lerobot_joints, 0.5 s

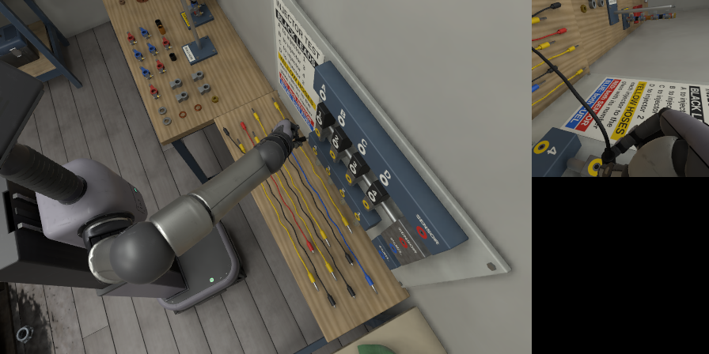R joints 154 23 20 102 8 -17 -102, 575 -83 1110, 61 -12 -79, 18 98 -1, 2, tips 12 29 105, 14 50 106, 5 37 54, -8 36 48. Torso joints 777. Base. Camera 375 -426 1819, 10 38 -92, 89 -45 -8
{"j1.pos": 153.6, "j2.pos": 23.5, "j3.pos": 19.9, "j4.pos": 102.0, "j5.pos": 7.7, "j6.pos": -16.7, "j7.pos": -102.0, "grip.pos": 3, "thumb_x.pos": 12.2, "thumb_y.pos": 28.9, "thumb_z.pos": 105.1, "index_x.pos": 13.6, "index_y.pos": 50.4, "index_z.pos": 106.3, "middle_x.pos": 5.5, "middle_y.pos": 37.0, "middle_z.pos": 54.2, "ring_x.pos": -8.5, "ring_y.pos": 36.0, "ring_z.pos": 47.6, "t1.pos": 777.0, "forward.pos": 0.0, "left.pos": 0.0, "turn_left.pos": 0.0}

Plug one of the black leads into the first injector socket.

{"j1.pos": 147.1, "j2.pos": 24.9, "j3.pos": 25.9, "j4.pos": 90.4, "j5.pos": 6.8, "j6.pos": -29.2, "j7.pos": -108.0, "grip.pos": 0, "thumb_x.pos": 13.4, "thumb_y.pos": 39.1, "thumb_z.pos": 102.2, "index_x.pos": 14.9, "index_y.pos": 40.3, "index_z.pos": 103.2, "middle_x.pos": 5.4, "middle_y.pos": 37.0, "middle_z.pos": 54.3, "ring_x.pos": -8.4, "ring_y.pos": 35.5, "ring_z.pos": 48.0, "t1.pos": 777.1, "forward.pos": 0.0, "left.pos": 0.0, "turn_left.pos": 0.0}
